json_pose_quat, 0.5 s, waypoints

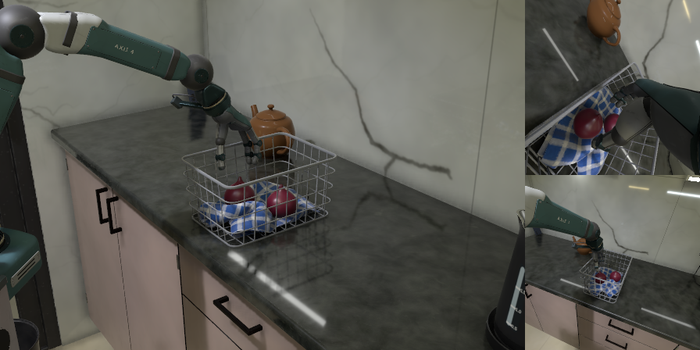R 395 -469 130, -24 -9 -97, 81 -57 -14, 77, tips 15 1 125, 22 92 126, 4 93 126. Camera -939 -776 674, 91 17 -39, 18 -98 -2
{"arm": {"position": [0.395, -0.469, 0.130], "rotation": [0.016, -0.877, -0.462, 0.127], "gripper": 0.077, "thumb": [0.015, 0.001, 0.125], "index": [0.022, 0.092, 0.126], "middle": [0.004, 0.093, 0.126]}}

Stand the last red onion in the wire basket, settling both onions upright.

{"arm": {"position": [0.384, -0.472, 0.051], "rotation": [0.014, -0.882, -0.454, 0.126], "gripper": 0.088, "thumb": [0.015, -0.005, 0.125], "index": [0.021, 0.098, 0.126], "middle": [0.004, 0.099, 0.126]}}
